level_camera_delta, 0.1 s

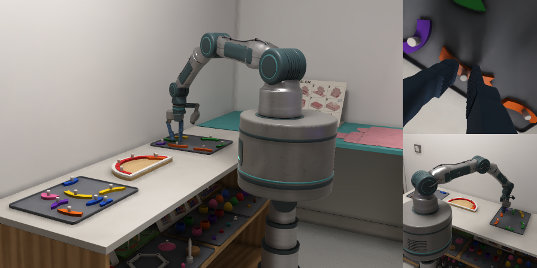R -103 532 2157, 0 100 -1, 100 0 -8, 18. Base. Camera 1332, 0 23 97, 100 -2 0

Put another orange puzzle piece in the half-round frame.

R500511499500500500500 B500500500
